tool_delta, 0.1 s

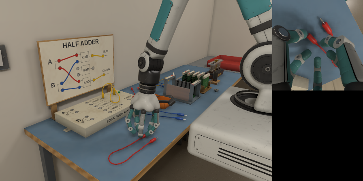R 26 403 657, -10 99 -11, -70 -15 -70, 53, tips 0 -47 147, 22 -7 147, 17 23 147, -17 23 147, -22 -7 147. Base. Camera 440, 0 35 94, 100 -1 0

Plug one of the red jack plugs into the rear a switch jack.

R500501512500500500501t500501500i500500500m500500501r500501501l499501499 B500500500
